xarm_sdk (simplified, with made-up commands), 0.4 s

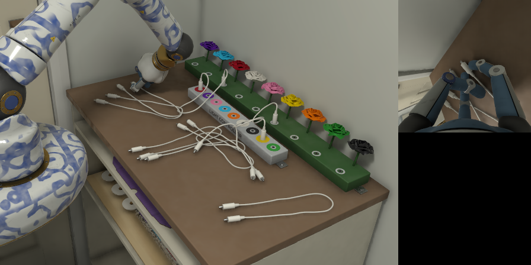R 506 316 871, -17 70 -69, 17 -67 -72, 26, tips 0 28 102, 15 8 146, -15 9 147. Base. Camera -67 -922 1585, 45 70 -55, 85 -52 4
arm.set_servo_cartesian([505.7, 316.4, 870.6, -133.9, -0.1, 13.7])
arm.set_gripper_position(155)
arm.move_thumb(0.0, 28.1, 102.2)
arm.move_index(15.3, 8.4, 146.4)
arm.move_middle(-14.8, 8.9, 146.8)
base.move(0.0, 0.0, 0.0)

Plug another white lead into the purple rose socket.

arm.set_servo_cartesian([504.8, 316.4, 865.5, -133.4, -0.1, 13.8])
arm.set_gripper_position(156)
arm.move_thumb(0.0, 28.0, 101.6)
arm.move_index(14.3, 9.9, 147.1)
arm.move_middle(-15.3, 10.8, 147.1)
base.move(-0.1, 0.1, 0.0)
